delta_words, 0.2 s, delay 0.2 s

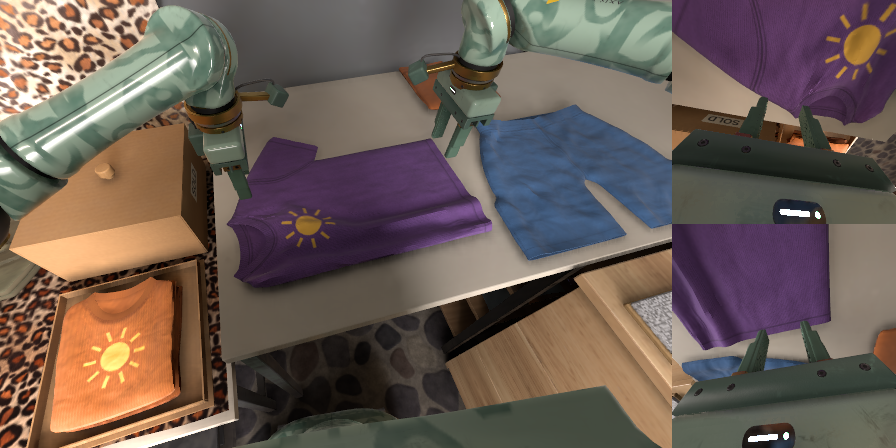R 204 376 440, -1 100 1, -26 -1 97, 45. L -157 377 343, 0 100 0, 25 0 -97, 45. Base. Head -8 56. Camera 564, 0 83 56, 100 0 0

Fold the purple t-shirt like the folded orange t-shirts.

R left 2 down 2 away 7 tipaway 0 L left 2 down 3 away 7 tipaway 0
